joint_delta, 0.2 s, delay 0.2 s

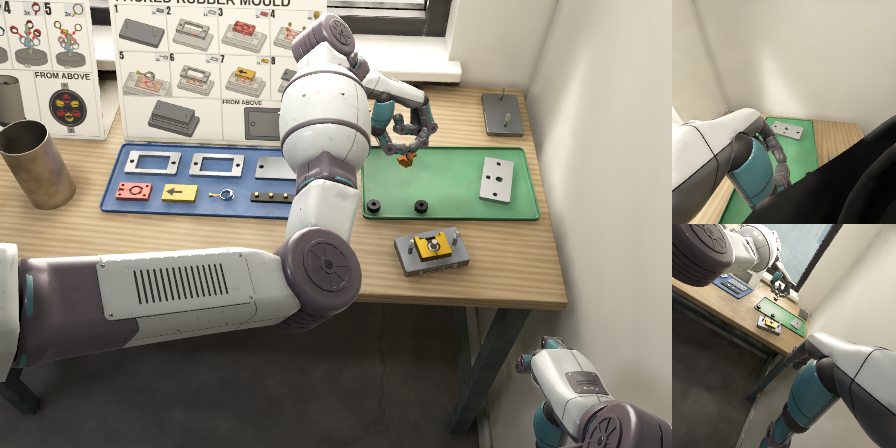R joints 92 12 -65 82 78 -71 -21, 739 199 175, 0 0 -100, 14 99 0, 119, tips 21 -14 152, 30 130 154, 6 130 155. L joints 84 15 82 78 -11 -105 -48, 648 729 99, 18 -48 -86, -94 -35 0, 0, tips 24 -46 133, 27 -67 135, 9 -55 80. Torso joints 471. Base. Camera 475 -55 916, 3 61 -79, 100 -4 1

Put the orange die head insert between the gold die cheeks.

R499500500500500501500500t500500500i500500500m500500500 L494415472565500441469501t501493497i501506497m500499499 B500500500
